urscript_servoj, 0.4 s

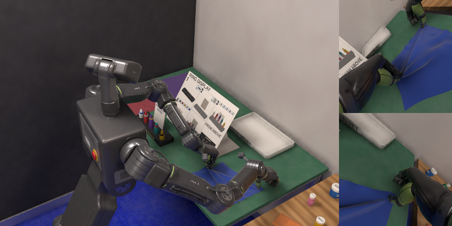R joints 53 28 -62 60 -138 42 -150, 653 -208 17, 5 6 -100, 99 9 6, 42, tips 15 18 124, 21 76 126, 4 76 125, -13 76 122, -28 78 109. L joints 77 13 -111 95 33 -70 99, 484 -13 44, 2 2 -100, -100 6 -2, 0, tips 14 -39 126, 26 -46 124, 4 -52 126, -12 -47 121, -27 -49 109. Torso joints 475. Base. Camera -348 -1101 1347, 39 70 -59, 88 -48 1
servoj([0.9165, 0.4962, -1.0832, 1.0443, -2.4087, 0.7360, -2.6177]) # right
rq_move(143) # right
set_thumb([0.015, 0.018, 0.124]) # right
set_index([0.021, 0.076, 0.126]) # right
set_middle([0.004, 0.076, 0.125]) # right
set_ring([-0.013, 0.076, 0.122]) # right
set_little([-0.028, 0.078, 0.109]) # right
servoj([1.3382, 0.2295, -1.9371, 1.6596, 0.5719, -1.2275, 1.7291]) # left
rq_move(255) # left
set_thumb([0.014, -0.039, 0.126]) # left
set_index([0.026, -0.046, 0.124]) # left
set_middle([0.004, -0.052, 0.126]) # left
set_ring([-0.012, -0.047, 0.121]) # left
set_little([-0.027, -0.049, 0.109]) # left
set_torso([0.475])
set_base([0.000, 0.000, 0.0000])

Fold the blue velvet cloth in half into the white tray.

servoj([0.9158, 0.5372, -1.0789, 1.1329, -2.4271, 0.7775, -2.5776]) # right
rq_move(151) # right
set_thumb([0.014, 0.020, 0.125]) # right
set_index([0.022, 0.076, 0.125]) # right
set_ring([-0.013, 0.076, 0.121]) # right
servoj([1.3390, 0.2306, -1.9374, 1.6647, 0.5709, -1.2307, 1.7310]) # left
set_thumb([0.017, -0.067, 0.114]) # left
set_index([0.020, -0.036, 0.119]) # left
set_middle([0.005, -0.044, 0.122]) # left
set_base([0.000, 0.000, -0.0002])
